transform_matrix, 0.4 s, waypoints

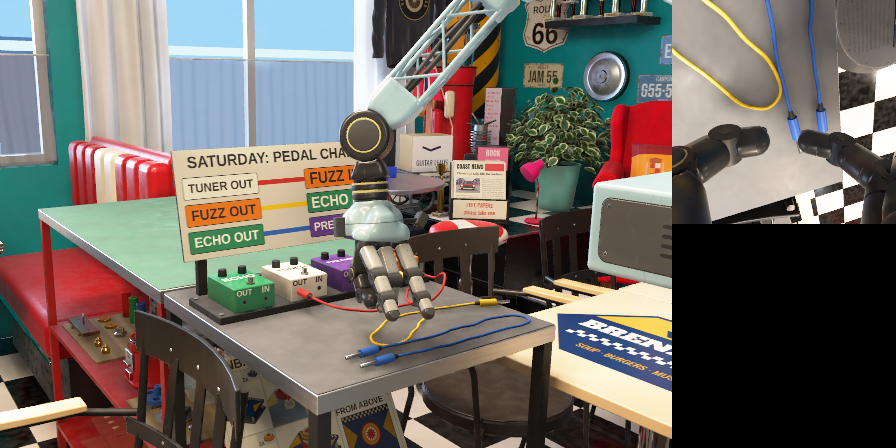R 648 59 68, -17 4 -98, -94 30 18, 24, tips 0 -25 158, 30 119 162, 0 23 160, -30 124 157. Camera -167 787 436, 77 -61 -21, -62 -79 1
matrix: -0.301 -0.938 -0.171 0.648 -0.954 0.297 0.045 0.059 0.009 0.177 -0.984 0.068; gripper: 0.024; thumb: 0.000 -0.025 0.158; index: 0.030 0.119 0.162; middle: 0.000 0.023 0.160; ring: -0.030 0.124 0.157

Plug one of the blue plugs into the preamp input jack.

matrix: -0.057 -0.992 -0.113 0.629 -0.998 0.057 0.006 0.084 0.000 0.114 -0.994 0.060; gripper: 0.025; thumb: 0.000 -0.026 0.158; index: 0.030 0.124 0.156; ring: -0.030 0.124 0.158
